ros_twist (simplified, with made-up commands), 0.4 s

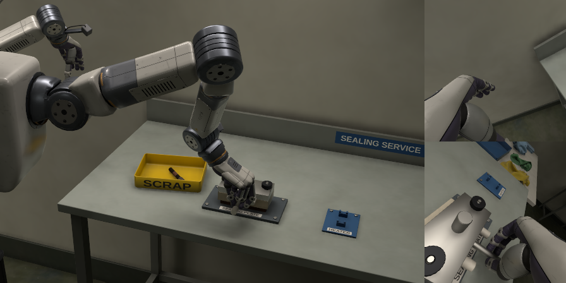R 258 -588 58, 2 0 -100, -14 -99 0, 8, tips 15 34 125, 24 58 125, 7 57 125, -10 43 56, -22 42 51. L 625 -10 251, 0 0 -100, -100 0 0, 96, tips 15 12 123, 21 -106 124, 4 -106 125, -13 -107 122, -28 -104 102. Base. Camera -1049 -684 888, 89 12 -45, 14 -99 3

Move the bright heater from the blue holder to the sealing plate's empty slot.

right_twist: {linear: {x: 0.008, y: -0.003, z: 0.000}, angular: {x: 0.00, y: 0.00, z: 0.00}}
right_gripper: {position: 0.000}
right_thumb: {thumb_x: 0.000, thumb_y: 0.000, thumb_z: 0.000}
right_index: {index_x: 0.000, index_y: 0.000, index_z: 0.000}
right_middle: {middle_x: 0.000, middle_y: 0.000, middle_z: 0.000}
right_ring: {ring_x: 0.000, ring_y: 0.000, ring_z: 0.000}
right_little: {little_x: 0.000, little_y: 0.000, little_z: 0.000}
left_twist: {linear: {x: 0.000, y: 0.000, z: 0.000}, angular: {x: 0.00, y: 0.00, z: 0.00}}
left_gripper: {position: 0.096}
left_thumb: {thumb_x: 0.000, thumb_y: 0.000, thumb_z: 0.000}
left_index: {index_x: 0.000, index_y: 0.000, index_z: 0.000}
left_middle: {middle_x: 0.000, middle_y: 0.000, middle_z: 0.000}
left_ring: {ring_x: 0.000, ring_y: 0.000, ring_z: 0.000}
left_little: {little_x: 0.000, little_y: 0.000, little_z: 0.000}
cmd_vel: {linear: {x: 0.000, y: 0.000}, angular: {z: 0.000}}
